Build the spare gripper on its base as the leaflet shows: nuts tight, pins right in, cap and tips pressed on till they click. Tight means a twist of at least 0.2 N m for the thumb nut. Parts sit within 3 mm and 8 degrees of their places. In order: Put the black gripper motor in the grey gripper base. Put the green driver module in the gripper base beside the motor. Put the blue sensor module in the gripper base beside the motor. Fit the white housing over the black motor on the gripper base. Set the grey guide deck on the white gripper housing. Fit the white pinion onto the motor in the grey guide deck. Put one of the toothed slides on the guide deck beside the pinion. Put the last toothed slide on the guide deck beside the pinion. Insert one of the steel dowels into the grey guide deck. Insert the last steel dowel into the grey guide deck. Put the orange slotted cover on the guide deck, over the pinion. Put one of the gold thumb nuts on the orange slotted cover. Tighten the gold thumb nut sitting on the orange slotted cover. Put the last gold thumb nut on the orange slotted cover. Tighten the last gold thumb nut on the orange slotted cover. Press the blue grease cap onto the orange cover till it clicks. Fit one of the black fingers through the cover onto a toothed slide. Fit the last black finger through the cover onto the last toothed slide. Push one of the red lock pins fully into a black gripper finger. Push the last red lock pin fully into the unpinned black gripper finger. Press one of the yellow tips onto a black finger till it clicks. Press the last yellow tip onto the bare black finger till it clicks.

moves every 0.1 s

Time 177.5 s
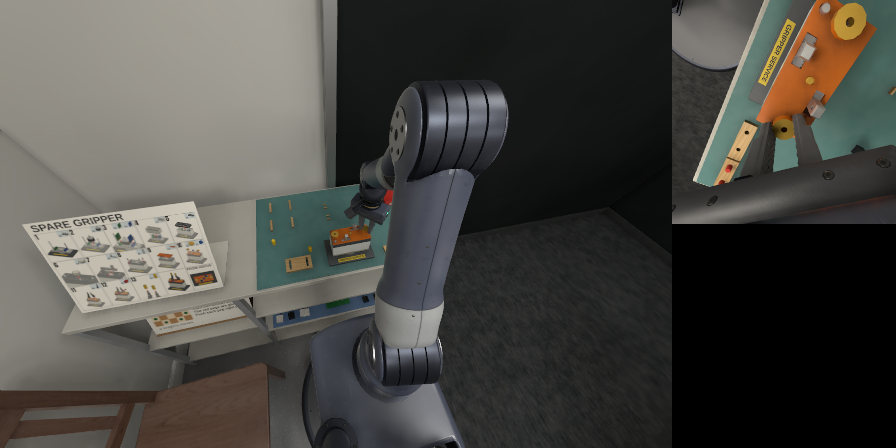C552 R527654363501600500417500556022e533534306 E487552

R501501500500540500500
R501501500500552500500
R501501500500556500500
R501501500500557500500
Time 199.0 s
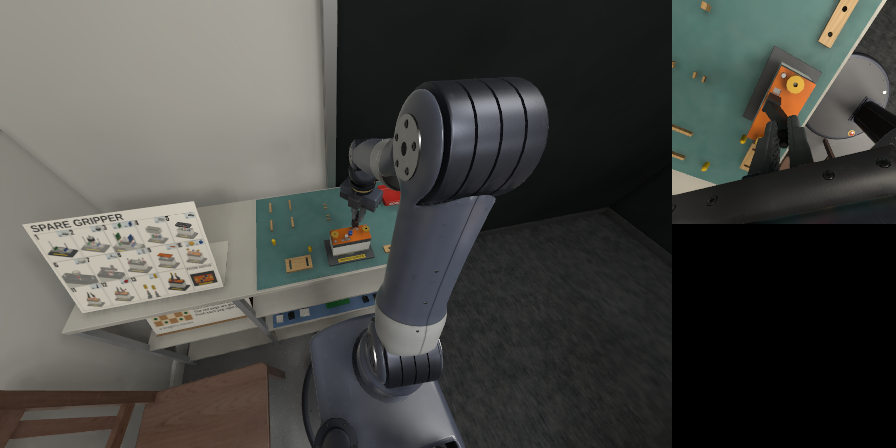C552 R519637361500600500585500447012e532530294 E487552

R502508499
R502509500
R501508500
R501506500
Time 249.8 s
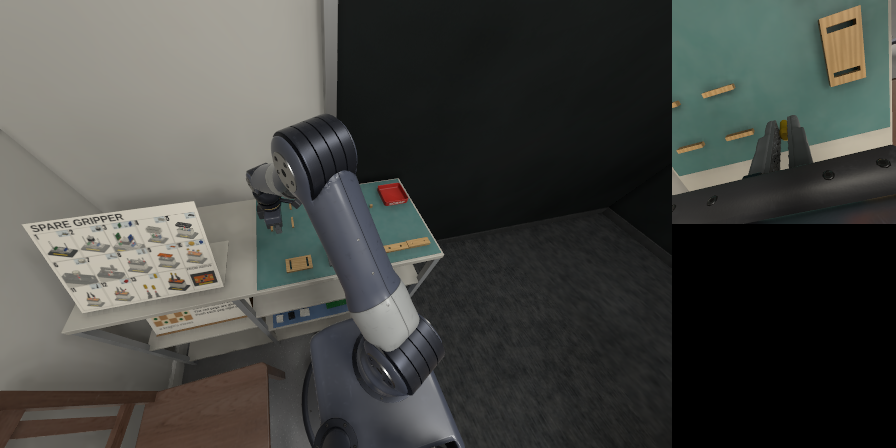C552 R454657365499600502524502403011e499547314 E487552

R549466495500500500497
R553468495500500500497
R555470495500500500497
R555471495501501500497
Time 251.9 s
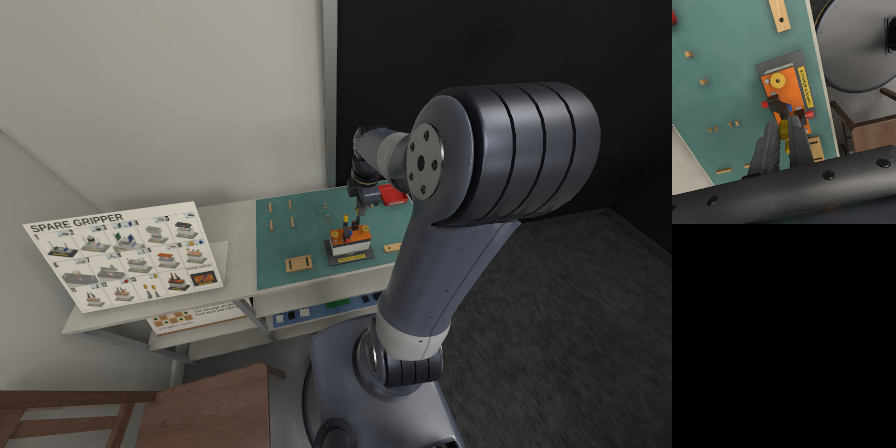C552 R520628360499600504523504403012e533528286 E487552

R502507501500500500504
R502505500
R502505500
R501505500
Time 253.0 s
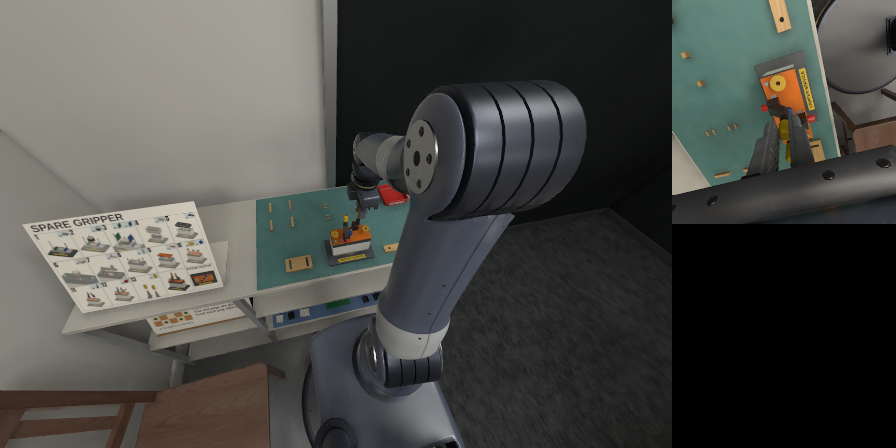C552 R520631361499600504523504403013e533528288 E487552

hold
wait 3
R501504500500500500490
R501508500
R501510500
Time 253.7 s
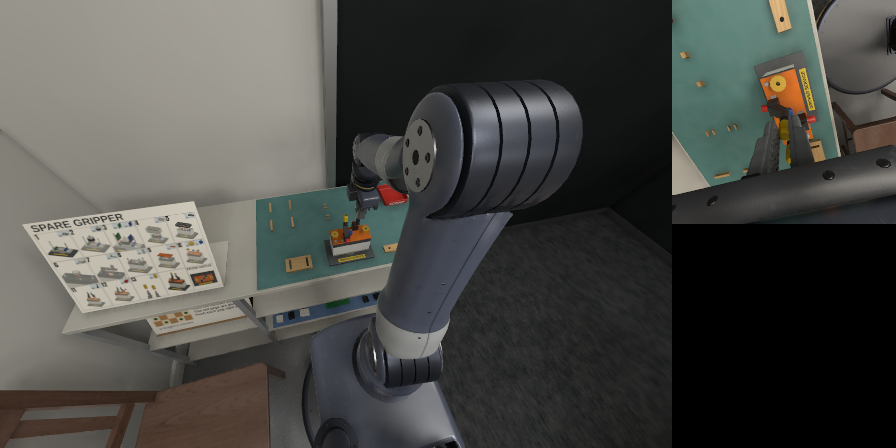C552 R520632361499600504523504403013e533528289 E487552

R501510501
R501509500
R501511500
R502512501
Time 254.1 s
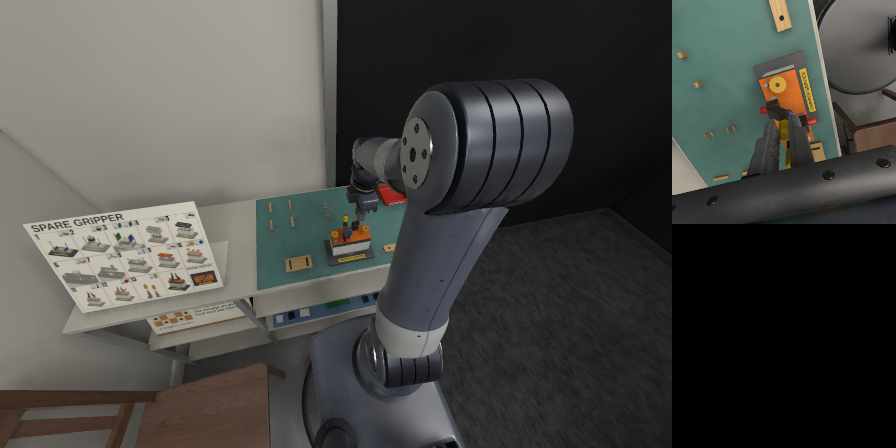C552 R520635361499600505523505403013e533529291 E487552

R502510501
hold
R501508500
R501508500
hold
R501507500
R501504500
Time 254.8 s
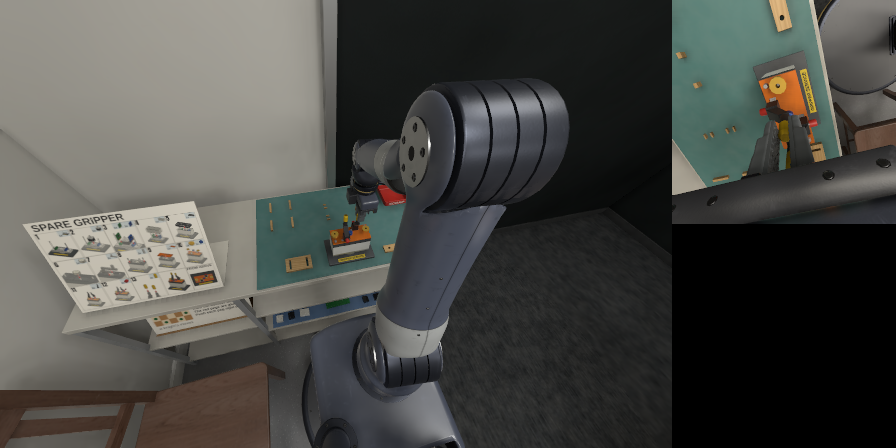C552 R520635361499600505523505403013e533529291 E487552

R501500500
R501498500
R502497500
R502498500
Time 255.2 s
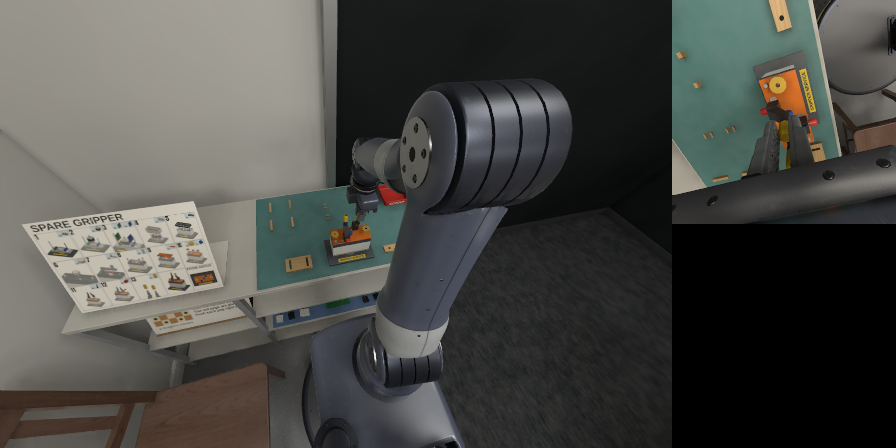C552 R520634361500600504523504403013e533529290 E487552

hold
hold
hold
R501500502498500500500
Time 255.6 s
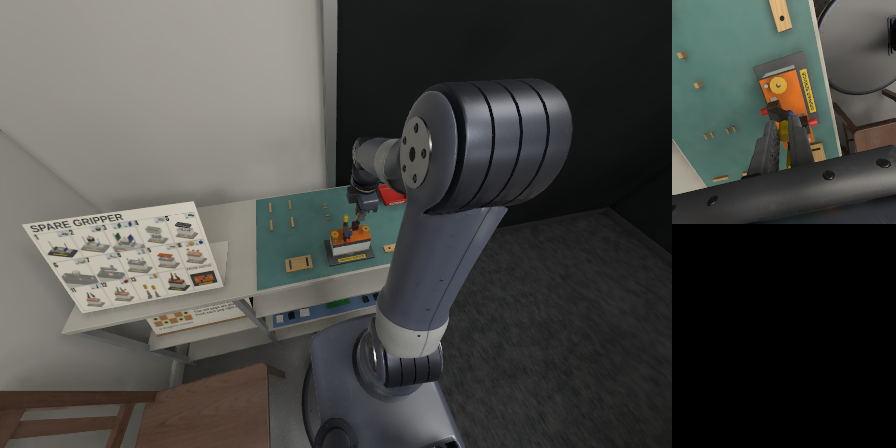C552 R520635361500600504523504403013e533529290 E487552

R501501504497500499500
R501503504
hold
R501502499
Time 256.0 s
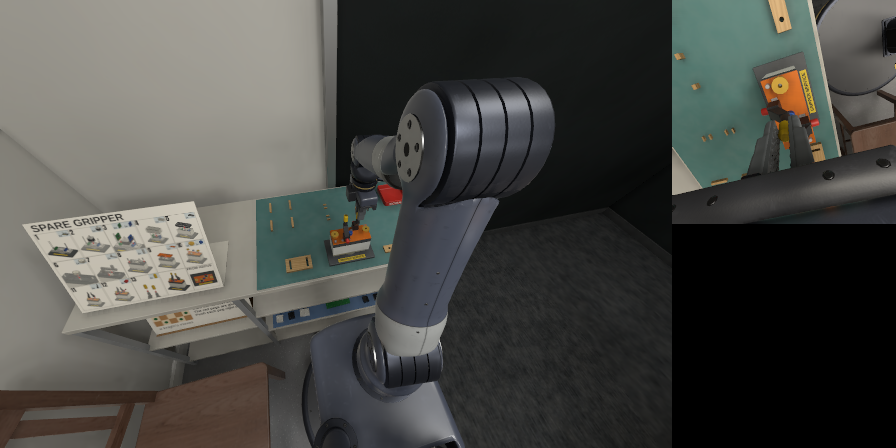C552 R520635362501600501523501403013e532529293 E487552

R501503498500500500510
R501502498500500500507
hold
hold
R502500500
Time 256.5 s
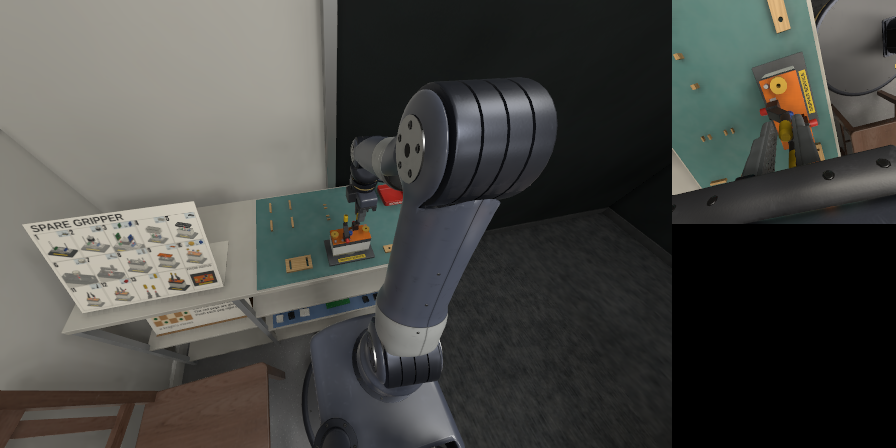C552 R520635362501600501523501403020e532529293 E487552

R502493500
R501483500500500500540
R498471497
R495464493501500501500
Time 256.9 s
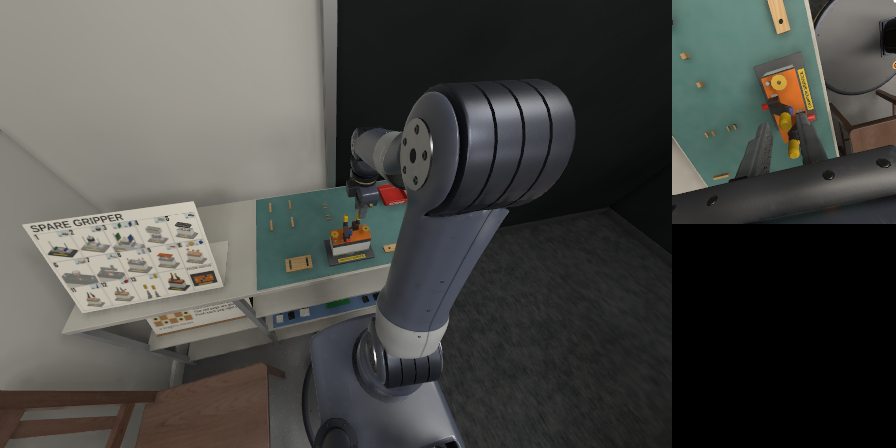C552 R519628361501600502523501403033e533528288 E487552

R493466489502500501500
R492473488502500501500
R493483490
R496492494
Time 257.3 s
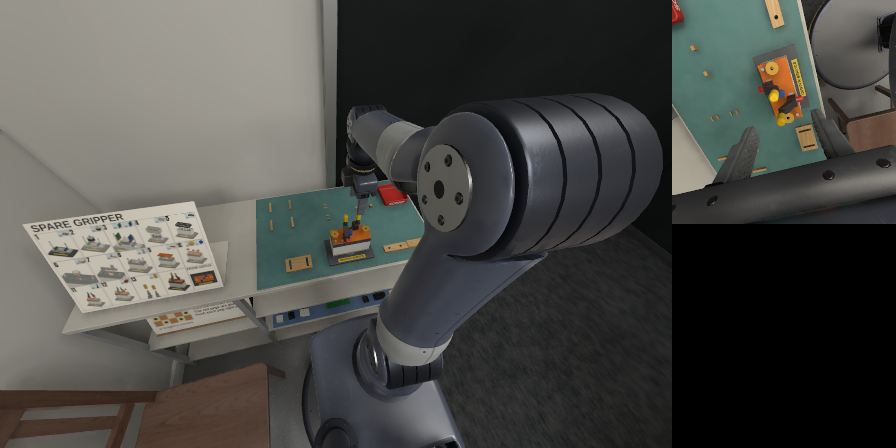C552 R516615357500600504523504403060e534526278 E487552

R499498497
R500501498
hold
R501502500500500501500
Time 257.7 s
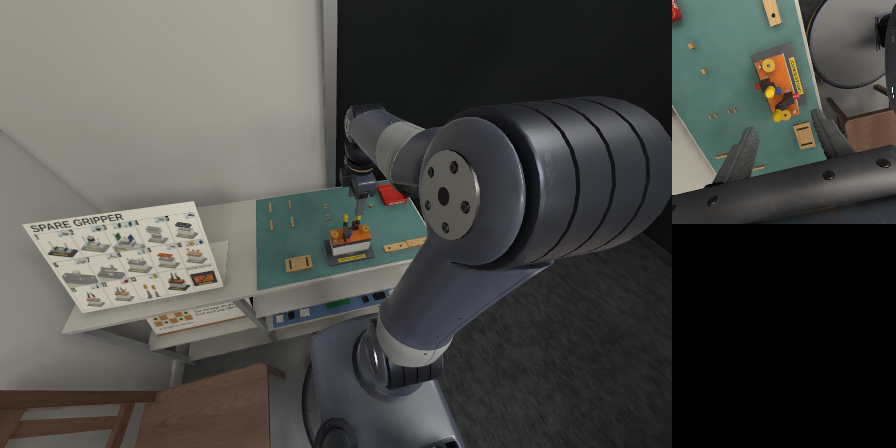C552 R515615355500600504523504403060e534526277 E487552

hold
hold
hold
hold
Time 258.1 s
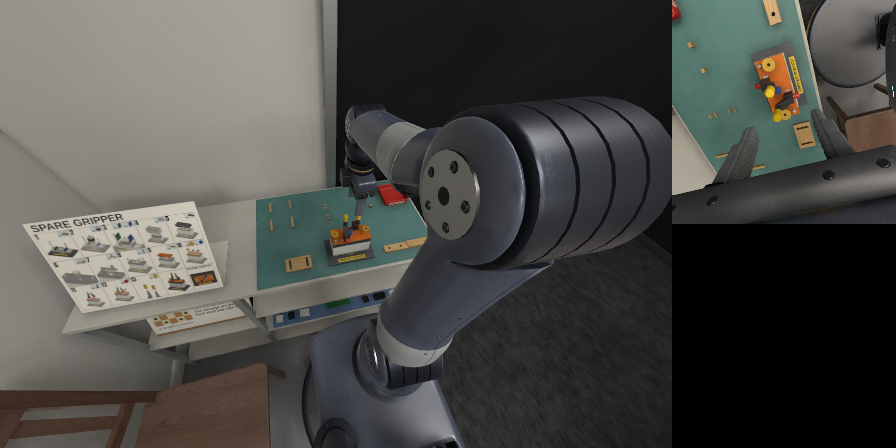C552 R515615355499600504523504403060e534526277 E487552

hold
hold
hold
hold
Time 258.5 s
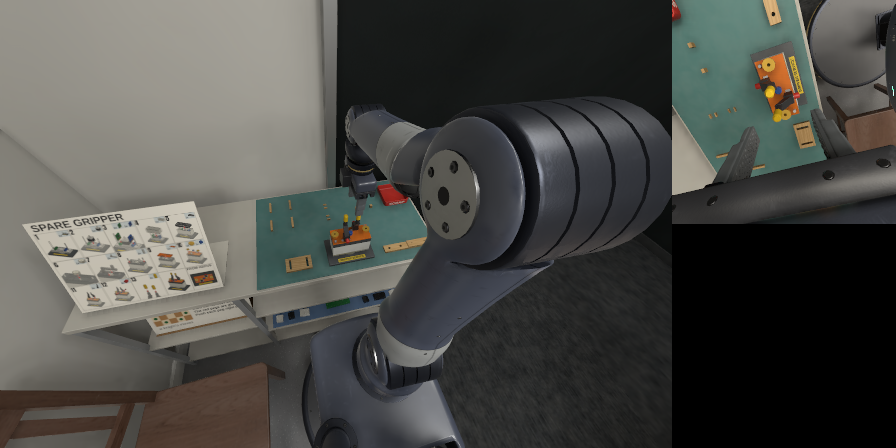C552 R515615355499600504523504403060e534526277 E487552

done
